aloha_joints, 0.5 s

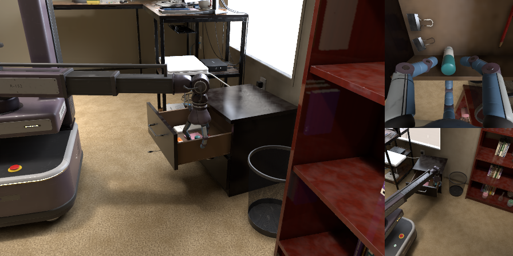R joints -76 163 193 0 -90 6, 247 770 81, 0 0 -100, 34 94 0, 51, tips 0 -34 147, 29 17 147, -29 17 147. Torso joints 76. Camera 1337 480 675, -88 21 -43, 23 97 1
[-1.320, 0.163, 0.193, 0.001, -1.575, 0.097, 0.36, 0.000, -0.034, 0.147, 0.029, 0.017, 0.147, -0.029, 0.017, 0.147, 0.076]

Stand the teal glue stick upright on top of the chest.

[-1.320, 0.163, 0.193, 0.001, -1.575, 0.097, 0.30, 0.000, -0.025, 0.149, 0.024, 0.013, 0.149, -0.029, 0.017, 0.147, 0.076]
